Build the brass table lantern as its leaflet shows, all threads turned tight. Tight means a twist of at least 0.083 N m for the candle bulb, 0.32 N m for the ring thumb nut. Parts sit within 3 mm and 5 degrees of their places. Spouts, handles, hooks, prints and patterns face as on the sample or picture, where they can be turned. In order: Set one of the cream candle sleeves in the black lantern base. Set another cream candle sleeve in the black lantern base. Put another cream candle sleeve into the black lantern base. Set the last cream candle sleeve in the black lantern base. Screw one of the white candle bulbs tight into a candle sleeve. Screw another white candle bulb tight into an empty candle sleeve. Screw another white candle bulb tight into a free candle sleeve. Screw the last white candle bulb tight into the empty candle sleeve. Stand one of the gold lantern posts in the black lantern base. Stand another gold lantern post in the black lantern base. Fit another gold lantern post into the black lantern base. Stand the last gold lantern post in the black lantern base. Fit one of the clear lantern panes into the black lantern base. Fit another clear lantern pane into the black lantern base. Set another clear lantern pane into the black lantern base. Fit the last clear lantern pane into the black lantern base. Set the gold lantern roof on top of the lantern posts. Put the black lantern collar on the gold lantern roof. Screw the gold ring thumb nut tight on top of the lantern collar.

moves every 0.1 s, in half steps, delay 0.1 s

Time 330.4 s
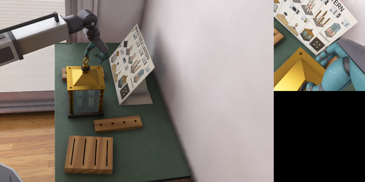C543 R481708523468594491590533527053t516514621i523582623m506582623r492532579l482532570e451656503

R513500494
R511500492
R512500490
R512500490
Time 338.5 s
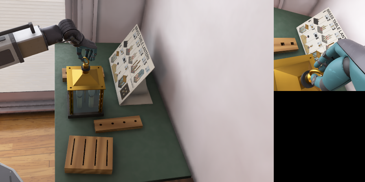C543 R469704517500600499562501579011t515535622i521562623m504560623r488560620l472557607e433658481

Rt500504500i500497499m500495500r500494500l500498500
Rt500504500i500496499m500495500r500494500l500499500
Rt500499500i500499500m500495500r500499499l500499500
Ri500501501l500499500
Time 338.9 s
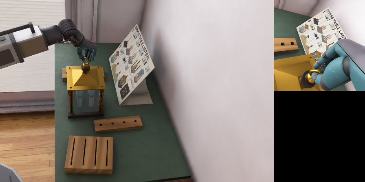C543 R469704517500600499562501579003t515537622i521558622m504553623r487555621l472555607e434658481

R502500498
Ri500498500l500499500
Ri500495499
hold
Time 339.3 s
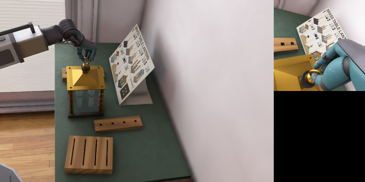C543 R470704517500600499562501579003t515536622i521557622m504551623r488555619l472554607e434658481

Ri500495499
Rt501509497m501497499l500498499
Rt503523490i499489496m501493496r500498499l500496499
Rt505534480i498482492m501489494r500496498
Rt504527486i499485494m500491496
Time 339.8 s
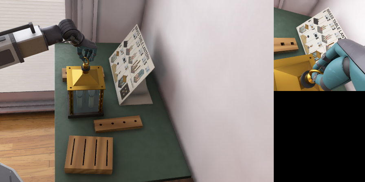C543 R470704516500600499562501579000t515540621i521554621m504549622r487555619l472551606e434659481

Rm501492496
Rt506528484i496484493
Rt507532481i495482492m502491495r501498499
R500496500500508500500t507533479i495481491m499490494
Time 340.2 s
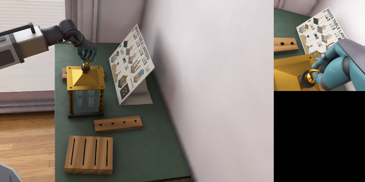C543 R470704516500600499562501579000t515541621i524553621m506549622r487554618l472550606e434659481

R502496502500522500500t507536479i496478489m499487494
R502496502500532500500m498488494
R503494505500536500500m499488494
R503494505500538500500t507535478m501487493
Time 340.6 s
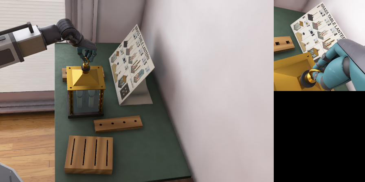C543 R470705517500600499575501567000t514541621i522553620m504548623r488554618l472550606e430659484

R504496503500538500500
R504494503500536500500t508536477
R504494503500536500500
R506494503500536500500
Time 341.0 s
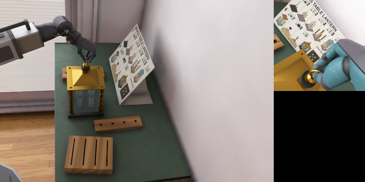C543 R471705517500600499590501543000t514541621i522552620m504548623r488554618l472550606e426659489

R506494503500538500500
R506494503500538500500
R506494503500536500500
R506494503500536500500
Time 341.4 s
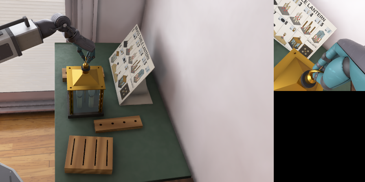C543 R471705517500600499599501517000t513541621i522552620m505548623r488555618l472550606e424659495

R508494503500538500500t509536477i498481490m501486491
R508494503500538500500
R508494503500538500500
R508494503500538500500t510537477i499482492
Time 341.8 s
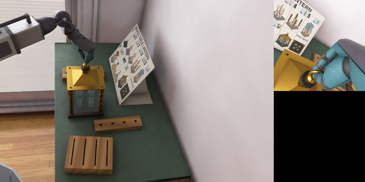C543 R472705517500600499599500489000t513540621i521551620m504548623r488556619l472550606e425659502

R508494503500538500500
R508494503500532500500
R508494503500522500500i499484492
R506494503500516500500
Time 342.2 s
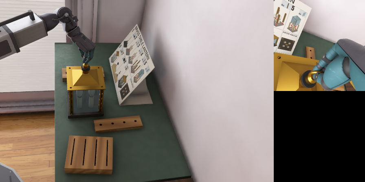C543 R472705517500600499594500466000t512540622i520550619m504548623r488557619l472550606e426659508

R508494503502514500500
R508494501502514500500
R508494501500514500500t513538476i498485493m502484491
R508494503500514502500
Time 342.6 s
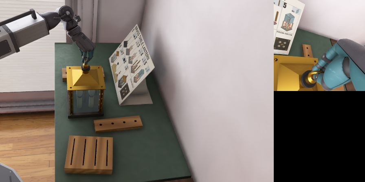C543 R472705516500600499590499457000t511540622i522549619m504548623r487558619l472550606e427659510

R508494503502514502500
R508494501502514500500i499486493m502483489
R508494501500514500500
R508494501500514500500
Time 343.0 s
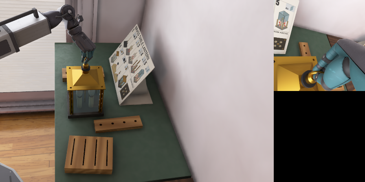C543 R473705516499600499586500449000t511540622i520549619m504548623r487558619l472550606e429659512

R508494501502514500500
R508494501502514500500t514538476i499487494
R508494501500514500500
R508494501500514500500
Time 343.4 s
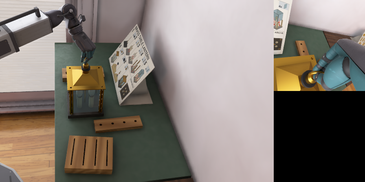C543 R473704516499600499581500442000t512540622i522549619m504548623r487558619l472550606e430659514

R508494501502514500500t515538475i497486493
R502500498500496500500
hold
hold
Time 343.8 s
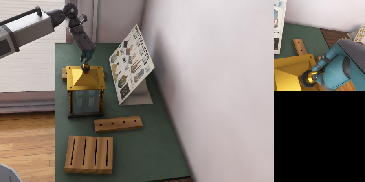C543 R472705516499600498581499441000t513540622i522549619m504548623r487558619l472550606e429659514

R506498501
hold
R506496501502506500500
R506490501504516501500
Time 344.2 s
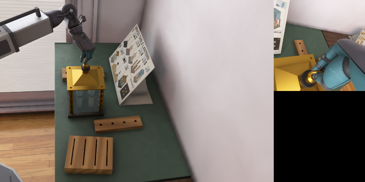C543 R472705516499600498580499440000t513540622i522549619m504548623r487558619l472550606e430659514

R508488501504522501500m502482489
R508490501502524500500
R506490501502524500500t516539475i498487494m502481488
R506490501500524500500
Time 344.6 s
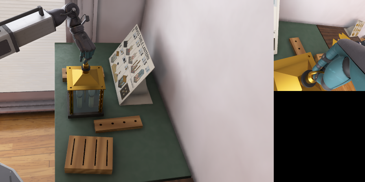C543 R473705516499600500570501429000t512539622i521549619m504549623r487559620l472550606e432658517

R506490501500520500500
R506490501
Rt517540474i499489495m502480487r501492497
hold
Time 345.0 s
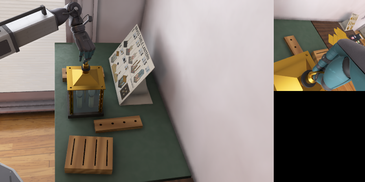C543 R473705516499600499565500424000t511539622i520548619m504549623r487559620l472550606e434658518

Ri500491496
Rt510522490i502495498m501489494r500496499
R506492501t500499500i501499500m499500500r500500501
R506492501502500498500i499500500m500501500r500501500l500501500
